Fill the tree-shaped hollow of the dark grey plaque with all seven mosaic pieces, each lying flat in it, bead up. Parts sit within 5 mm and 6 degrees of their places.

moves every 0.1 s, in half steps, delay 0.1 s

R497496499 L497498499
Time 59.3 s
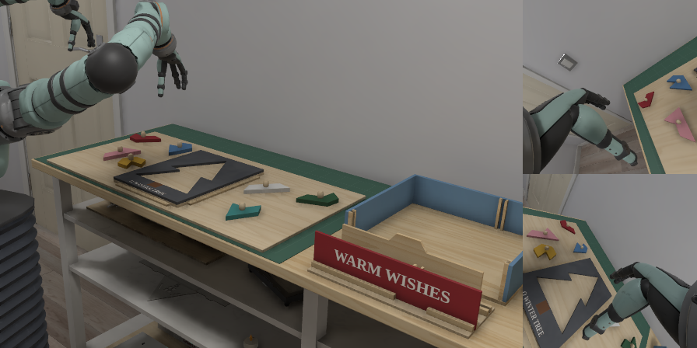C519 R445575617500600500536500593081t513490603i518589604m503590605e432545522 L369561693500600500464500407080t513510603i518411604m503410605e287534671

B502497495
B506488482
B512477465
B517468450
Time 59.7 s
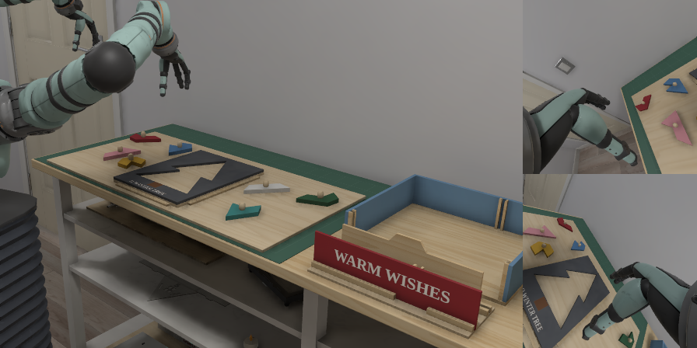C519 R448574613501600500540500592081t513490603i518589604m503590605e433545520 L376561692501600500460500408080t513510603i518411604m503410605e292534672

B520461440
B521458436
B520458437
B518463443
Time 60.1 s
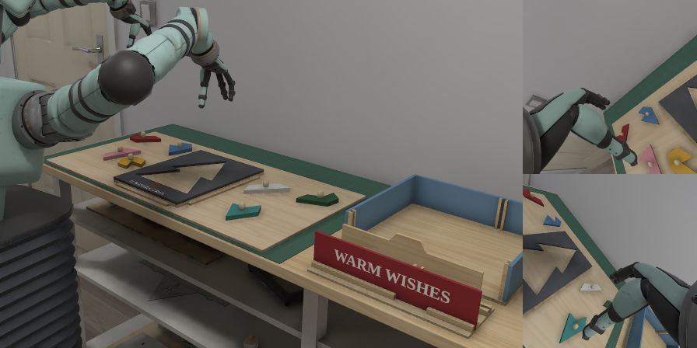C519 R477576589499600500556500583081t513490603i518589604m503590605e442545502 L420562680499600500444499417080t513510603i518411604m503410605e329534675

L486492497 B515471454
B510480469
B505491486
hold
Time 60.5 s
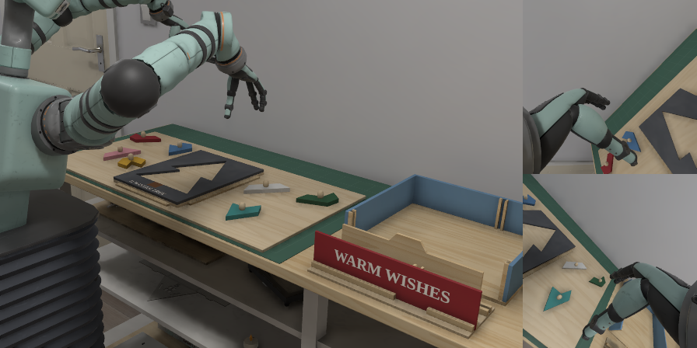C519 R491576569500600500565500576081t513490603i518589604m503590605e446545485 L446562666499600500435500424080t513510603i518411604m503410605e358534673

hold
hold
hold
hold
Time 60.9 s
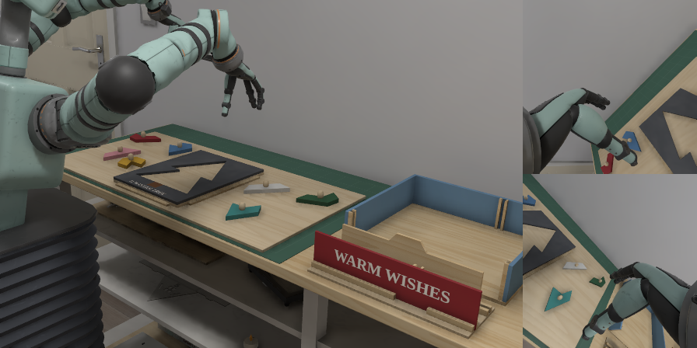C519 R490575570500600500565500576081t513490603i518589604m503590605e446545485 L444561667500600500435500424080t513510603i518411604m503410605e360534673

hold
hold
hold
hold
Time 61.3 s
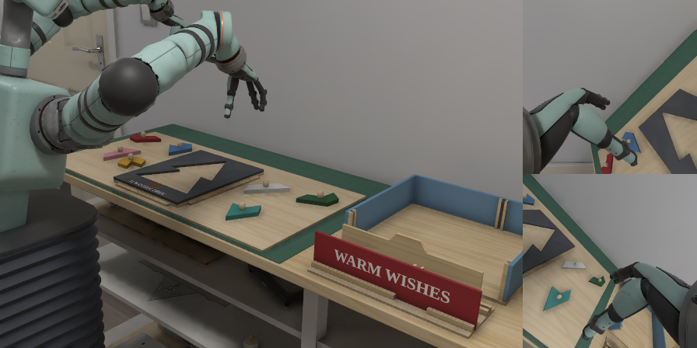C519 R491575569500600500565500576081t513490603i518589604m503590605e446545485 L445561667500600500435500424080t513510603i518411604m503410605e360534673

hold
hold
Li501500500
Li502500500m501500500
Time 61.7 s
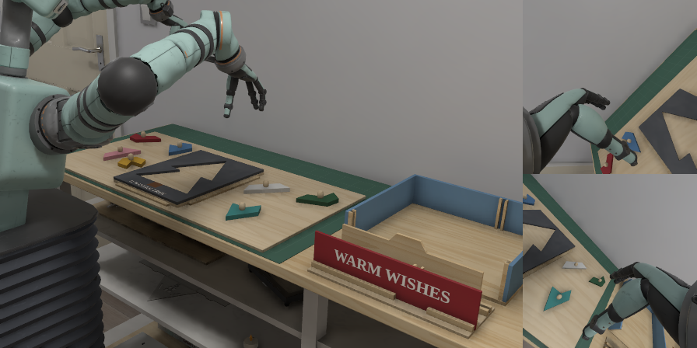C519 R491575569500600500565500576081t513490603i518589604m503590605e446545485 L445561667500600500435500424080t513510603i518411604m503410605e360534673

Lm502500500
hold
hold
hold
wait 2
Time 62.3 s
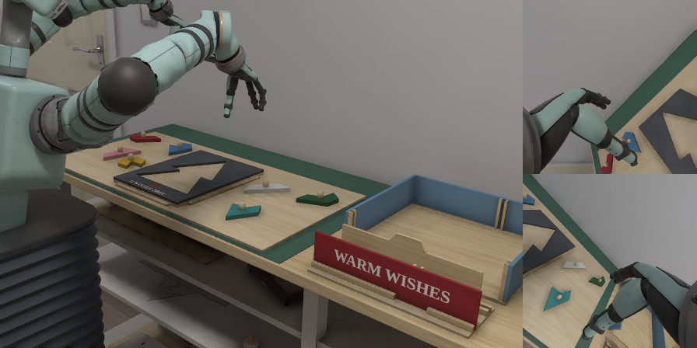C519 R491575570500600500565500576081t513490603i518589604m503590605e446545485 L445561667500600500435500424080t513510603i520411604m505411605e360534673

hold
Ri501500500
Ri502500500m501500500
Rm502500500
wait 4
R496504501500496500500t500502501i500495501m500498500 L492504501500502500500t500498501i500505501m500502500
R498514505500490500500t500507501i500490501m500492500 L485516501500504500500t500493501i500510501m500508500
R497540514500474500500t500512501i500486501m500488500 L470542504500510500500t500488501i500514501m500512500
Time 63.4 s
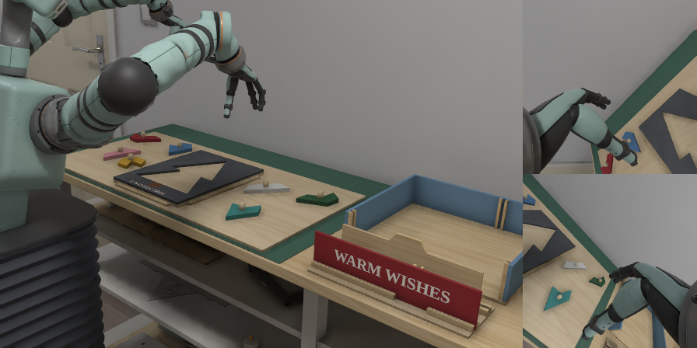C519 R491576570500600500565500576081t513490603i520588605m505589605e446545485 L445562667500600500434500425080t513510603i520412605m505411605e360534674

R495568521500458500500t500512501i500488500m500488500 L452570509500516500500t500488501i500512500m500512500
R496588529500446500500i500489500m500488500 L438592511500522500500i500511500m500512500
R496600531500440500500t500505499i500491500m500488500 L432604512500524500500t500495499i500509500m500512500
R497606533501436497500t500503498i500496500m500495500 L428610513498526501500t500497498i500504500m500505500
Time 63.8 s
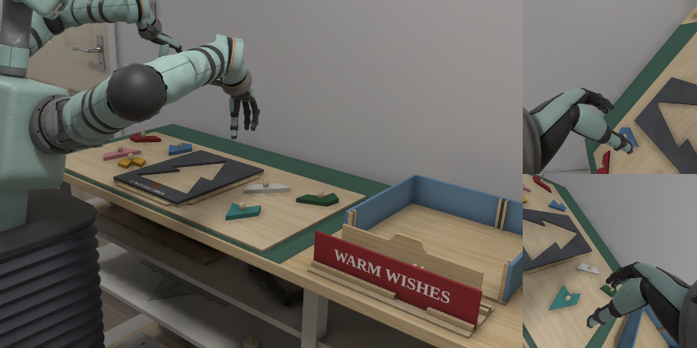C519 R490590574499600500540500592057t513503606i520572606m505575605e451548486 L436577668500600501426501433057t513497606i520428606m505425605e350542684

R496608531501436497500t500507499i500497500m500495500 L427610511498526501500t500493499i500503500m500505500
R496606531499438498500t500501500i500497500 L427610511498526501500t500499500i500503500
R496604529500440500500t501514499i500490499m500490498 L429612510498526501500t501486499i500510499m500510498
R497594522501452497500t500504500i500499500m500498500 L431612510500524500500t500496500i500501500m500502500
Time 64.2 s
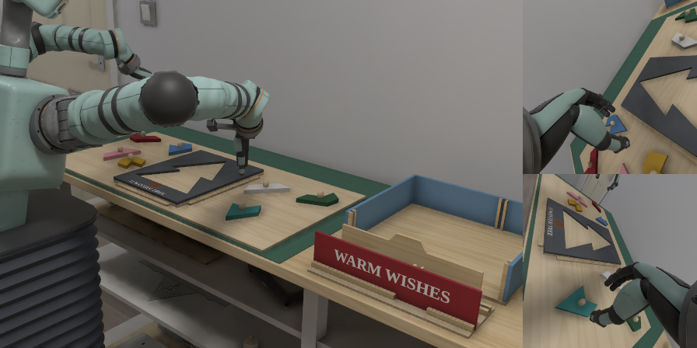C519 R490615581499600500493500600046t513508605i520566606m505567605e463552495 L421602671501600500414501449045t513492605i520434606m505433605e333559694

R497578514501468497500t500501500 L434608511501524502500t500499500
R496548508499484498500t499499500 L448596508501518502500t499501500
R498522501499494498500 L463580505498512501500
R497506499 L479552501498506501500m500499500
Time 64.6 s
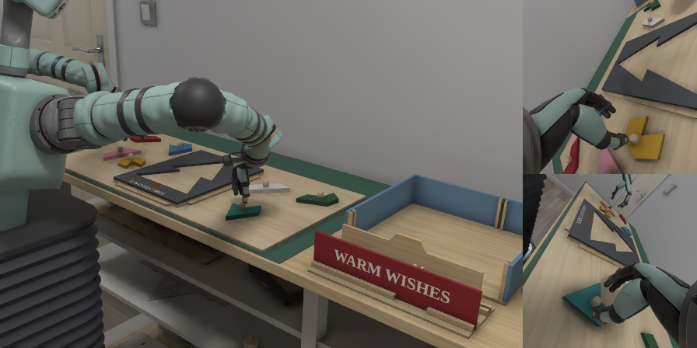C519 R490632585500600500468500595039t513513605i520564606m505565605e472557504 L407626673500600501407500464039t513487605i520436606m505435605e318574696

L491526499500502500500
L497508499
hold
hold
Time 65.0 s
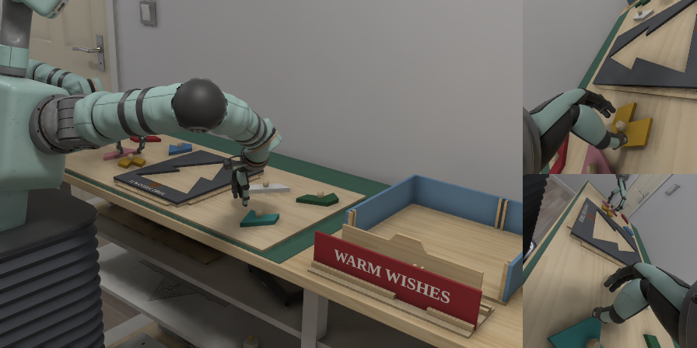C519 R490634585500600500467500594039t512514604i520565606m505565605e473557504 L405634673500600500406500467039t513487604i520435606m505435605e315578696

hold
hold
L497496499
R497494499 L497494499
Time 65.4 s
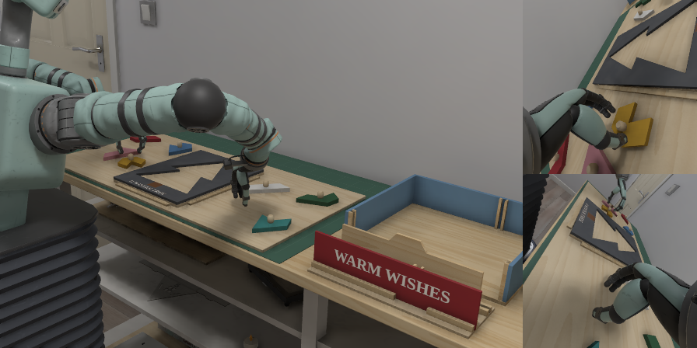C519 R490634585500600500467500594039t512514604i520565606m505565605e473557504 L405634673500600500406500467039t513487604i520435606m505434605e315578696

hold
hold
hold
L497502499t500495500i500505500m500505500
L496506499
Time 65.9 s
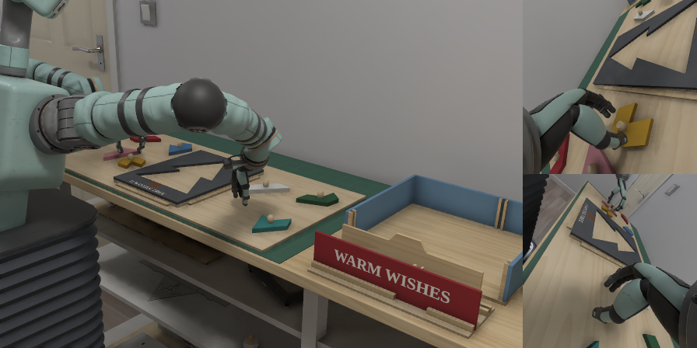C519 R490633585500600500467500594039t512514604i520565606m505565605e473557504 L405633673500600500406500467039t513486604i520435606m505435605e315578696

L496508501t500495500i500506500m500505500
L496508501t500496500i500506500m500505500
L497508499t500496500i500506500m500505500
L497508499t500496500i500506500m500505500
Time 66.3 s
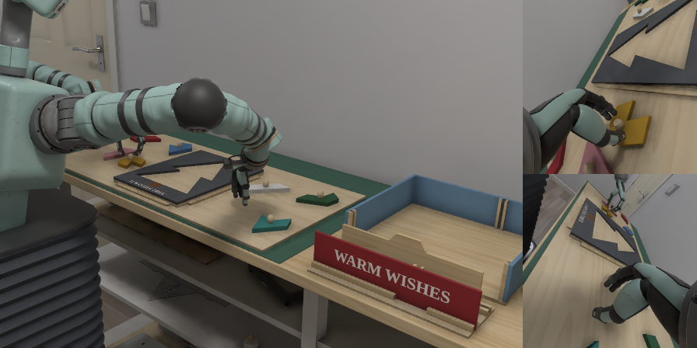C519 R490633585500600500467500594039t512514604i520565606m505565605e473557504 L404636673500600500406500467026t513481604i520443606m505441605e315579696

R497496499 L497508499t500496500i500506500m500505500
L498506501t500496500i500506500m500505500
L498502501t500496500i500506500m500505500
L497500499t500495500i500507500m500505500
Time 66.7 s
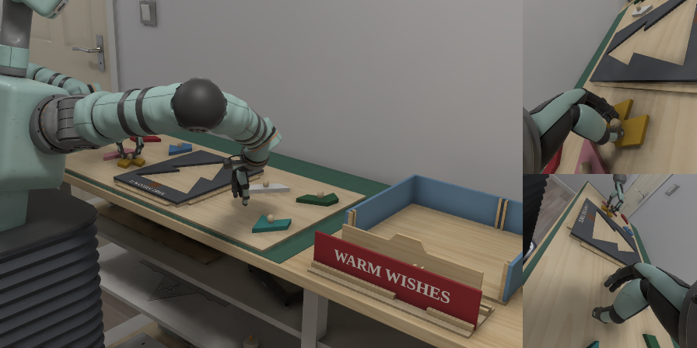C519 R490633585500600500467500594039t512514604i520565606m505565605e473557504 L404638674500600500406500467015t513476605i520450606m505448605e315581696

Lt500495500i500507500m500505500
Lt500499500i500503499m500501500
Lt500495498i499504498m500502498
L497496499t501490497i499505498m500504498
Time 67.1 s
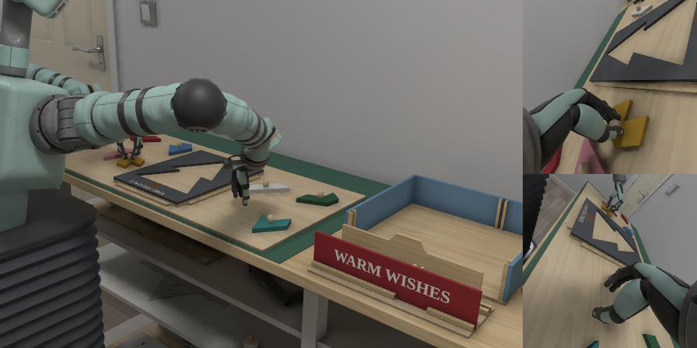C519 R490633585500600500467500594039t512514604i520565606m505565605e473557504 L404638673500600500406500467010t513475605i520454606m505450606e315581696

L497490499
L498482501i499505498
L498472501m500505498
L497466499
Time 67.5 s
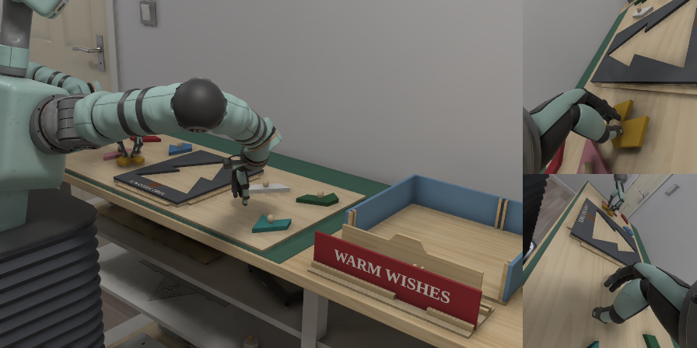C519 R490633585500600500467500594039t512514604i520565606m505565605e473557504 L404636673500600500406500467008t513473604i521455606m505450606e315580696

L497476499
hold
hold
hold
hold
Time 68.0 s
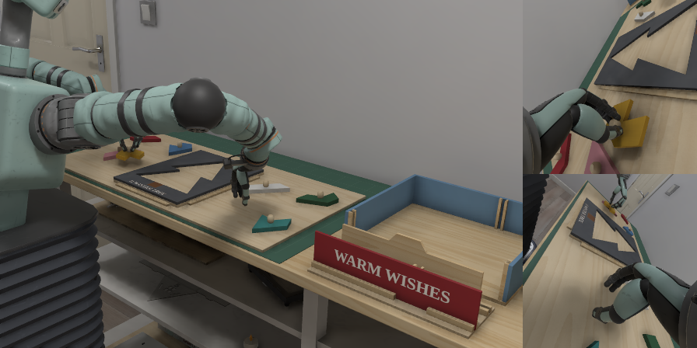C519 R490633585500600500467500594039t512514604i520565606m505565605e473557504 L404632673500600500406500467008t513474604i521455606m506451605e315577696

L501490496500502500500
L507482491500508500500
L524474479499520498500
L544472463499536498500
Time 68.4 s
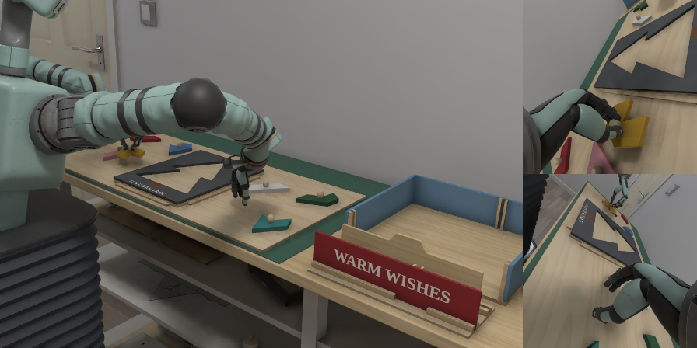C519 R490633585500600500467500594039t512514604i520565606m505565605e473557504 L406630672500600500404500471008t513474604i521455606m506451605e315577696

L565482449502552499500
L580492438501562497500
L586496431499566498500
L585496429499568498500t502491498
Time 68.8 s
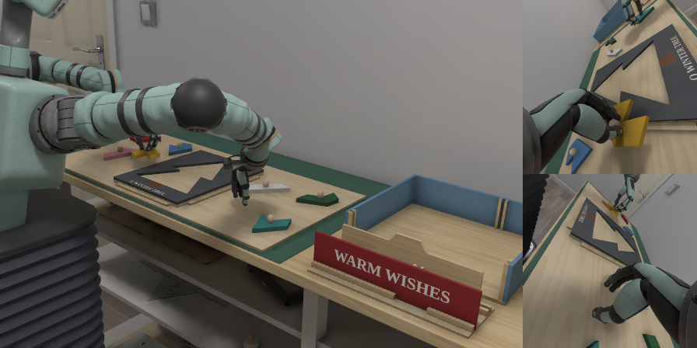C519 R490633585500600500467500594039t512514604i520565606m505565605e473557504 L422627660501600500401501511008t513474604i521455606m506451605e329578696

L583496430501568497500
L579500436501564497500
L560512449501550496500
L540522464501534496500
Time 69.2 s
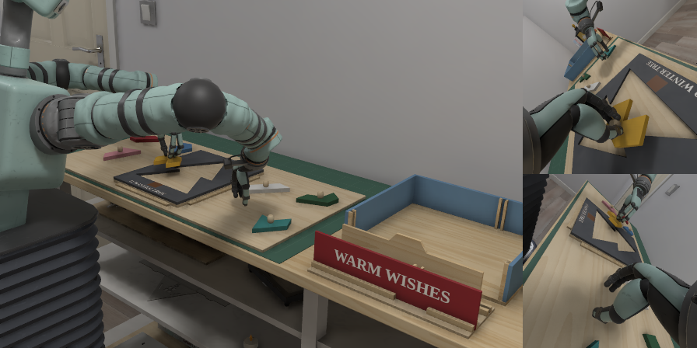C519 R490633585500600500467500594039t512514604i520565606m505565605e472557504 L440628646501600500418501557008t513473605i521455606m506451605e352582690

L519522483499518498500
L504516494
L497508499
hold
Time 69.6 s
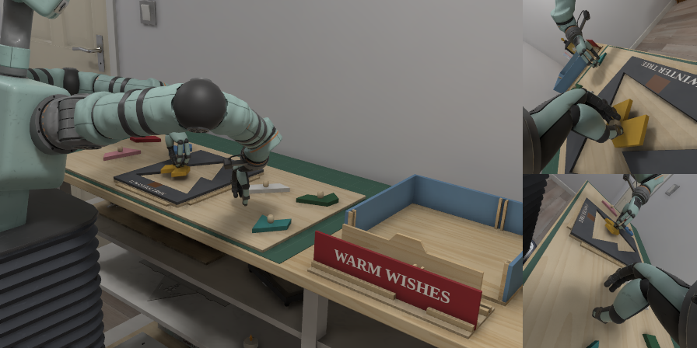C519 R490633585500600500467500594039t512514604i520565606m505565605e472557504 L444633643502600500425502566008t513473605i521455606m506451605e359587686

hold
hold
R502490495
R509480488
R524472472
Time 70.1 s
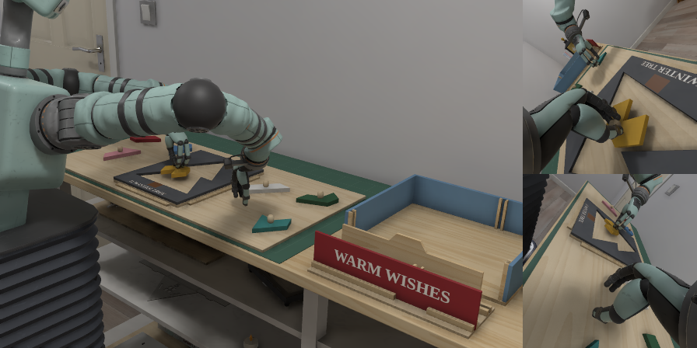C519 R490633584500600500467500594039t512514604i520565606m505565605e472557504 L444633643502600500425502566008t513473605i521455606m506451605e359588686

R541470455
R551480441
R556494437
R546512450
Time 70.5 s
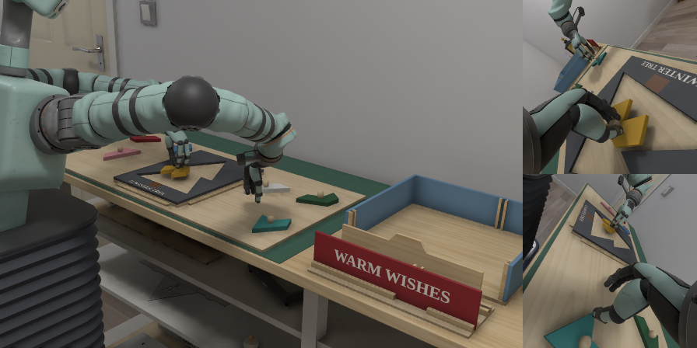C519 R499628575500600500467500594039t512514604i520565606m505565605e469555500 L444633642502600500425502566008t513473605i521455606m506451605e359588686

R532524465
R515522484
R502516493
R497508499
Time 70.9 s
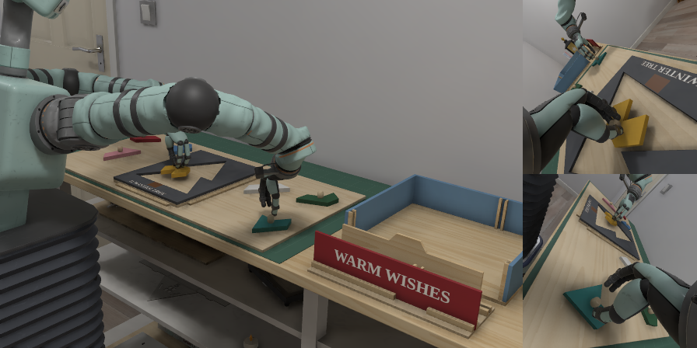C519 R507632568500600500467500594039t512514604i520565606m505565605e470556501 L444633643502600500425502566008t513473605i521455606m506451605e359588686

hold
hold
hold
R498498501t500506500i500495500m500495500 L498498501502502499500
R498502501 L497498503504506501500
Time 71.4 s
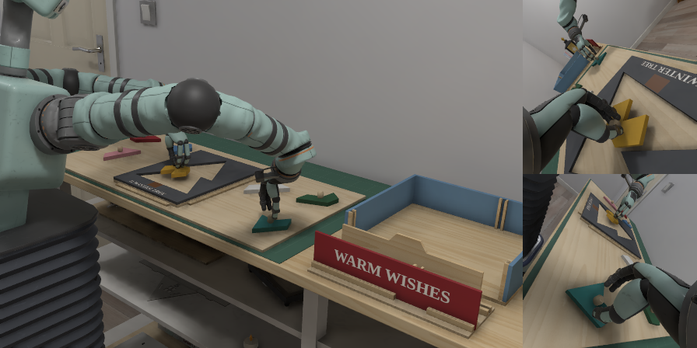C519 R507634567500600500467500594039t512514604i520565606m505565605e470556501 L444633643502600500425502566008t513473605i521455606m506451605e359588686

R497506499i500494500m500495500 L497498503503506501500
R497508499t500504500i500494500m500495500 L498498501
R497508499t500504500i500494500m500495500 L497500499500502500500
R497506499499500498500t500504500i500494500m500495500 L497502499
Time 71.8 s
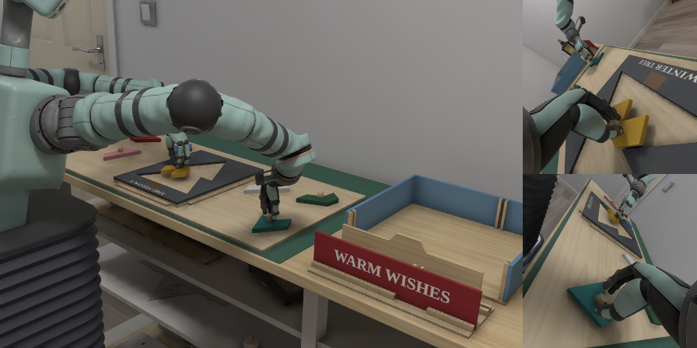C519 R507636567500600500467500594027t513519604i520558606m505559605e471557502 L444633643502600501427500568008t513473605i521455606m506451605e360588686

R496506499t500504500i500494500m500495500
R496508499t500504500i500494500m500495500 L496500499t502491497m499506497
R496504499t500504500i500494500m500495500
Rt500505500i500493500m500495500 L498500501
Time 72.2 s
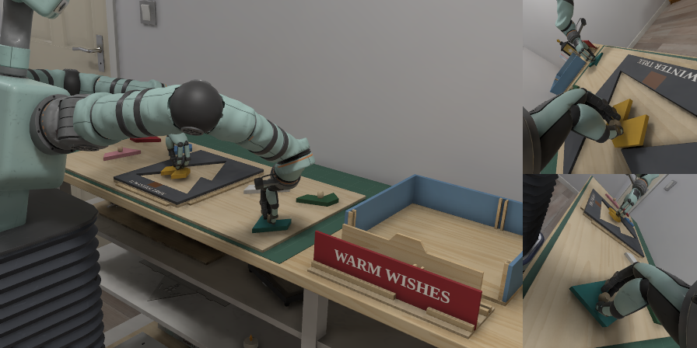C519 R507638567501600500467501594015t513524605i520551606m505553605e471557502 L444634643502600501428500569008t513473605i521455606m506451605e360588686

R498498501t500505500i500493500m500494500 L498500501
Rt500503499i500497499m500498499 L497500499
R497498499t501507498i499497498m500498498 L497502499
Rt501510497i499497498m500497498 L498502501
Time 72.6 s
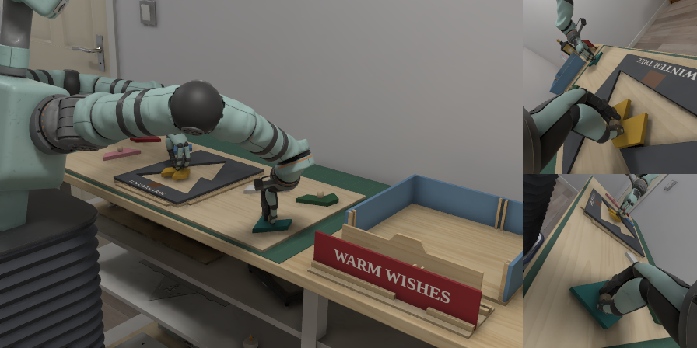C519 R507638567501600500467501594010t513525605i521546607m505549606e472558502 L444635643502600501428500569008t514473604i521455606m505451605e360589686

R497496499t501509497 L496500501
R498490501t501510497i499494498m500495498 L496500501
R498486501m500494498 L498502501
R497486499t500509498
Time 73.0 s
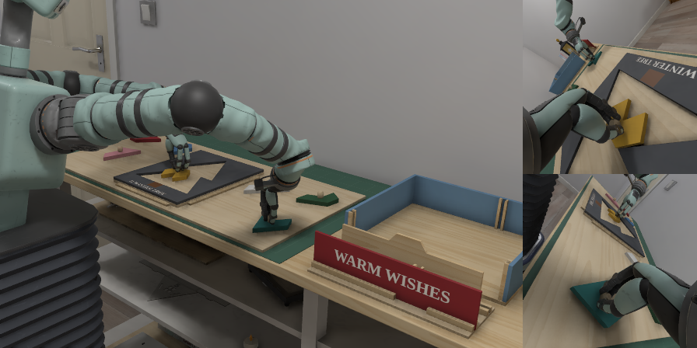C519 R507638567501600500467501594008t513527604i521547606m505550606e471557502 L444636643502600501428500569008t514473604i521454606m505451605e359589686

R497488499 L496500499
R498490501
R498494501
hold
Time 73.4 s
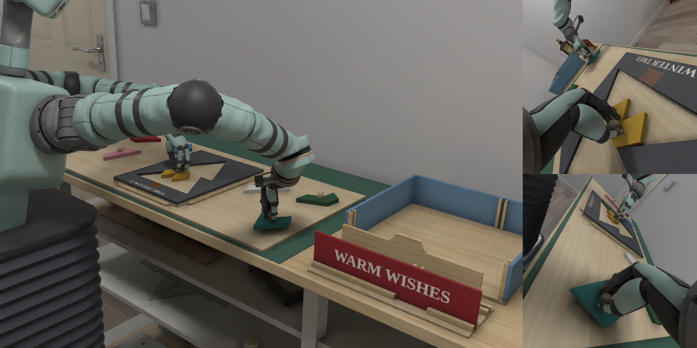C519 R507636567501600500467501594008t513527605i521545606m506550606e471557502 L444636643502600501428500569008t514473604i521455606m505451605e359590686

hold
L498498501500504500500t500491497m500504498
L498500501500510500500
L496500499500512500500
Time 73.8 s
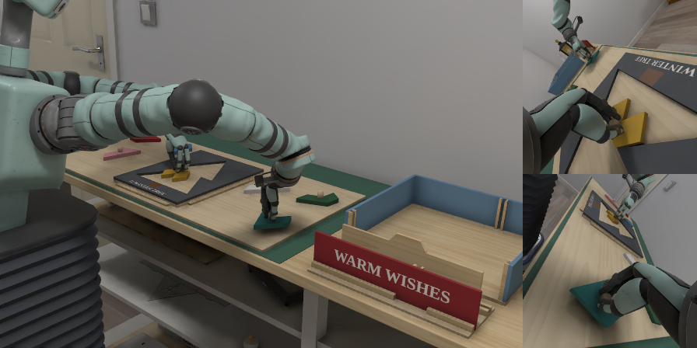C519 R507636567501600500467501594008t512527605i521545605m506550606e471557502 L444636643501600501429500571008t514473604i521454606m505451605e360590685

Rt502510497 L496500499500508500500
hold
hold
R497486499 L497498499t499495499i499503499m500502499
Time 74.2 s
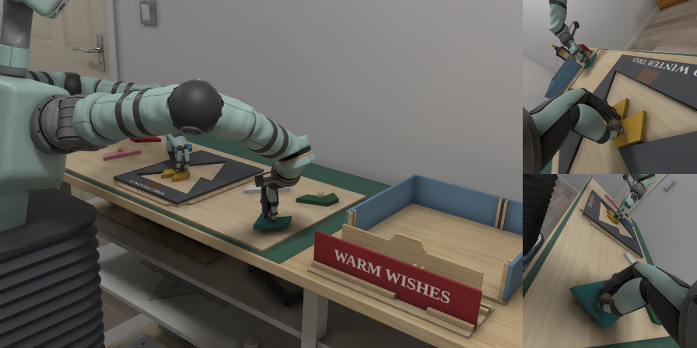C519 R507636567501600500467501594008t513527605i521546606m506550606e471557502 L444636643501600501433500574007t514473604i521454606m505451605e360590685

R497476499 Lt500499500i500501500m500501500
R496460501 Lt500501500i500499500m500499500
R492448507500502500500 Lt500501500i500498500m500498500
R484456521500506500500 Lt500502500i500497500m500497500
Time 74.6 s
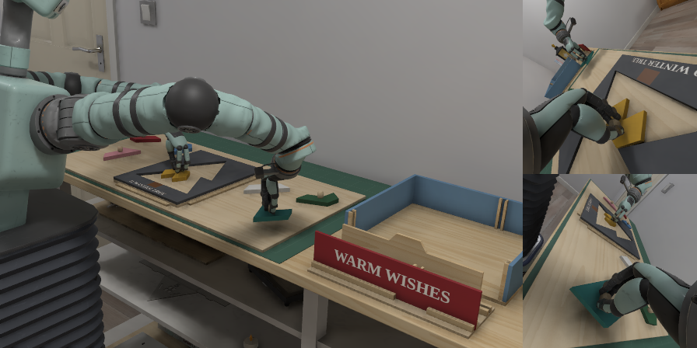C519 R507630567501600500467501594008t513527605i521546606m506550606e470556501 L444636643501600501433500574010t514475604i521454606m505450605e360590685

R473474537500512500500 L498494501t500502500i500497500m500497500
R461488557500518500500 L498488501t500508500i501487500m500492500
R453494570500522500500 L496478501t499513500i500482499m500487500
R449496578500524500500 L493464505t499510500i499486499
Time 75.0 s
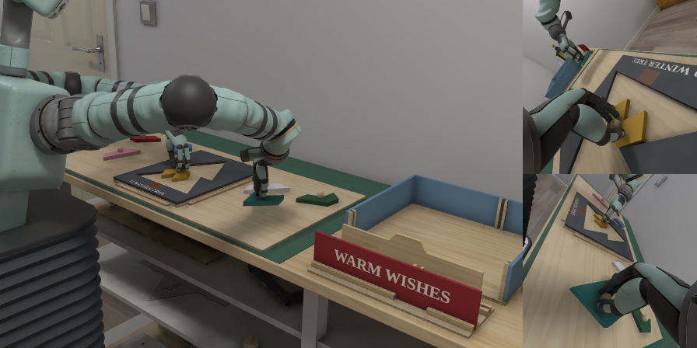C519 R501626577501600499478501597008t513527605i521546606m506550606e469555500 L444635643501600501433500574022t514480604i521445606m505444605e360590685

R445496579500524500500 L490456514500498500500t499505500
R445496579500524500500e524504536 L480466539500494500500i499498500
R447496578500526500500 L469482562500492500500
R447494578499526498500 L461492580500490500500
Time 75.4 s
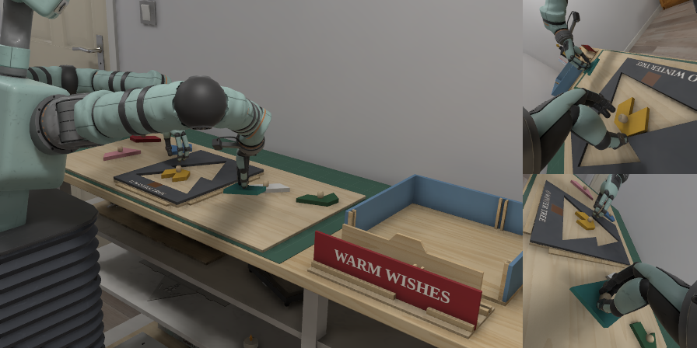C519 R489626595501600498496502600008t513527605i521546606m506550606e473556505 L441628649501600501430500572039t513487604i520435605m505435605e357586687

R445496579499526498500 L455496593500490500500
R447496578502524499500 L454496597500488500500
R447496578502524499500 L453498595500488500500
R447496578500526500500 L454498597500488500500
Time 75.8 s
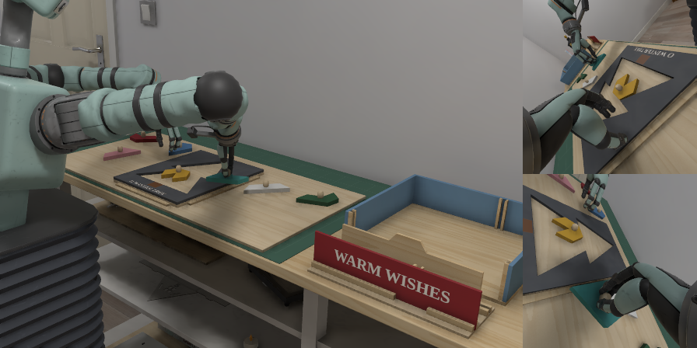C519 R478626612501600497514502599008t513527605i521546606m506550606e480556518 L432628670502600501425500566039t513487605i520435605m505435605e344586693

R447496578500526500500 L454498597498488501500
R447496578502526499500 L454498597498488501500
R449496578501526497500 L453496595501488502500
R449496578501526497500e497496616 L455496595501488502500
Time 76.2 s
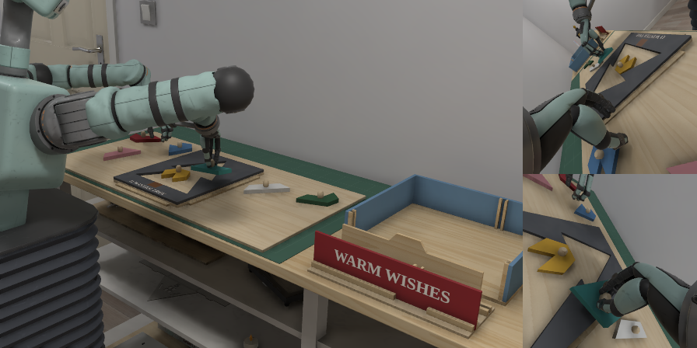C519 R467626629501600497533503594008t513527605i521546606m506550606e485558539 L422628692501600500419501559039t513487605i520435605m505435605e333586695

R447496576500526500500 L455496595500488500500
R447498576500526500500 L453498595500488500500e488492502
R450498573502524499500 L455498595503488501500
R458498562502520499500 L456496592503488501500
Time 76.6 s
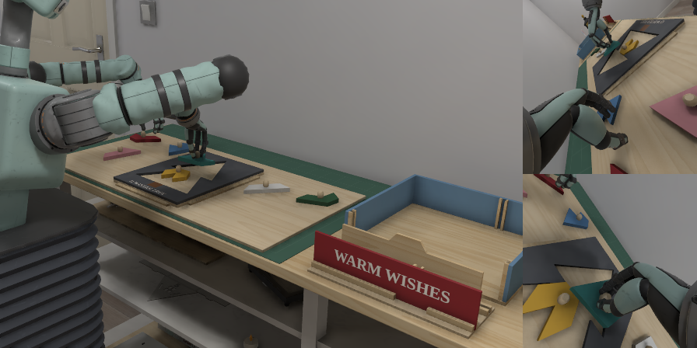C519 R456626647501600496551503586008t513527605i521546606m506550606e482557565 L412628713501600500414501551039t513487605i520435605m505435605e327585696

R467502546502514499500 L460500584501488502500
R481514524502508499500 L470512566501492502500
R492526507500504500500 L479524543503494501500
R500524500 L490524519
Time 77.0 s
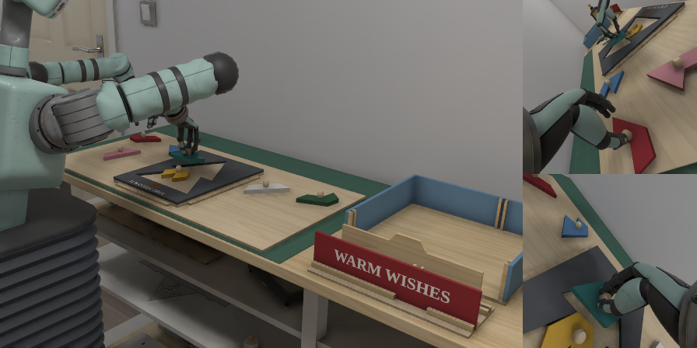C519 R449629656501600496558502581008t513527605i521546606m506550606e476558579 L404630730500600499411501545039t513487605i520435605m505435605e329585696

R501518497t502509498i498496499m499494497 L497516503
R499508496502500499500 L499506498
hold
L501496496500500500500
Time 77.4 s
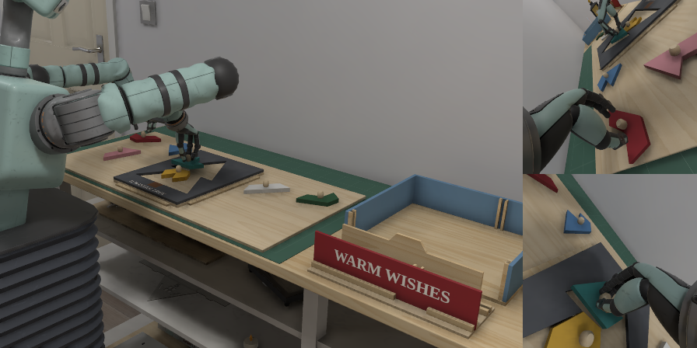C519 R449632656501600497559502581008t514527605i520546606m505549605e476560581 L403634732500600500410500544039t513487605i520435605m505435605e330587695

Rm500495498
Rt500507497i499496498m500496498
hold
R501498496t500507498
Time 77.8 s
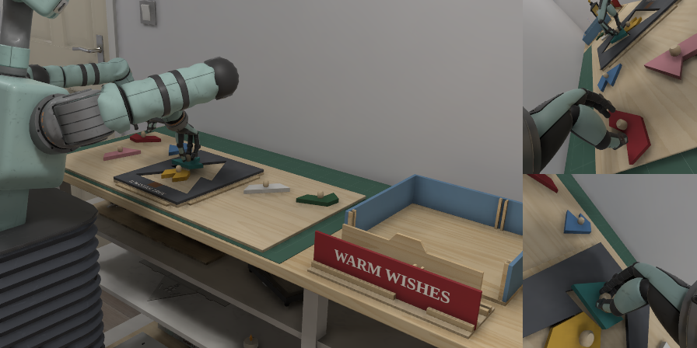C519 R449632656501600497559502581009t514526605i520546606m505549605e476561581 L403634732500600500410500544039t513487605i520435605m505435605e330587695

R502498495t500508498 L500496494
hold
hold
hold
R499496498501496502500 L499498496t500494500i500505500m500504500
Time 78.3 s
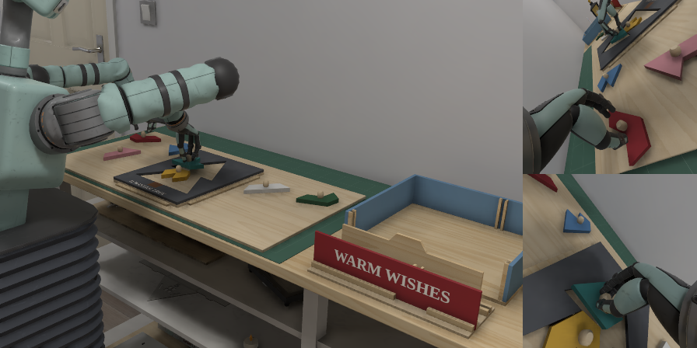C519 R450633656501600497559502581009t514526605i520546606m505549605e476561581 L403634732500600500410500544039t513487605i520435605m505435605e330587695

R499496498503488501500 L500502494
R499498498503484503500 L500504494m500504500
R501498497504484505500 L498506494t500495500i500504500m500504500
R501498497503486503500 L499506496i500504500m500504500
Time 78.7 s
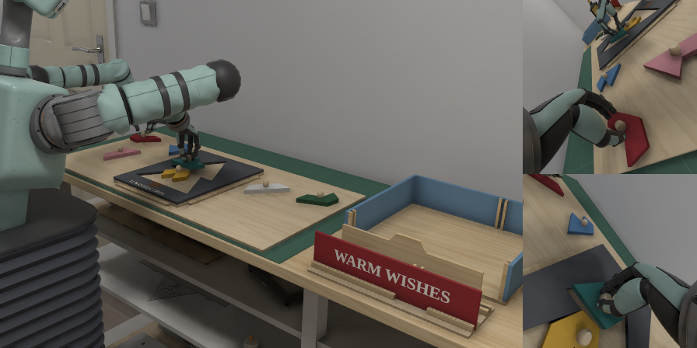C519 R450633656500600498553502585009t514526604i520546606m505549605e477562579 L403635732500600500410500544030t513482605i520439605m505439605e330588695

R499500496 L499506496t500496500i500504500m500504500
R499502496 L499506496t500496500i500504500m500504500
R499504498t499508498i500497499 L499506496t499495500i500504500m500504500
R499502498500502500500 L499504496i500504500m500504500
